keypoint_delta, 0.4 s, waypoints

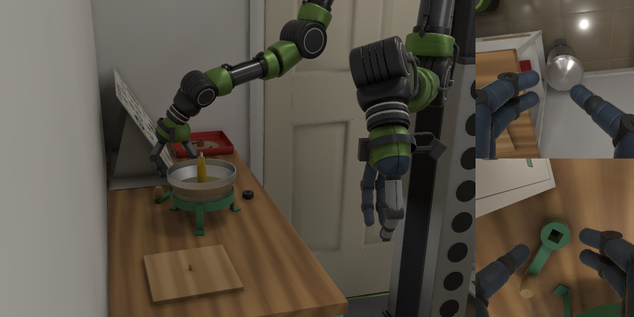R -172 509 1323, 0 100 0, 100 0 7, 47, tips 0 -33 145, 12 32 146, -12 32 147. L 212 360 714, 0 100 0, 4 0 -100, 30, tips 0 24 146, 12 -23 147, -12 -23 147. Base. Camera 569, 0 34 94, 100 1 0

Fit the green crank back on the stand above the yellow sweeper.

R502536499505499503489500500t500505500i500496500m500495500 L500500500500500496500500505i500500500m500499500 B500499500
